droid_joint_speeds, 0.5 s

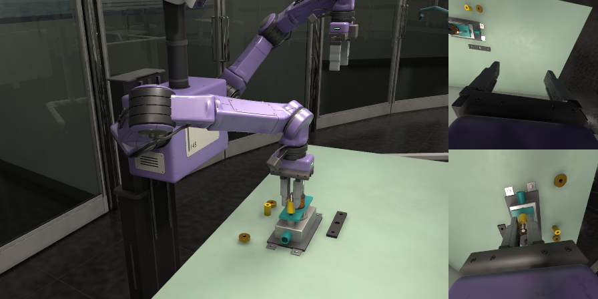R joints 127 40 57 107 -38 -91 -9, 475 -159 114, 0 0 -100, -100 -4 0, 19. L joints 153 35 54 76 9 -139 86, 475 242 393, 0 0 -100, 0 100 0, 94. Torso joints 684. Base. Camera 793 -1079 609, -45 82 -35, 88 47 -3

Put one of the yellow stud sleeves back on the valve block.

[-0.02, 0.00, -0.01, 0.01, -0.03, 0.03, 0.00, 0.85, 0.00, 0.00, 0.00, 0.00, 0.00, 0.00, 0.00, 0.00, 0.000, 0.000, 0.000, 0.000]
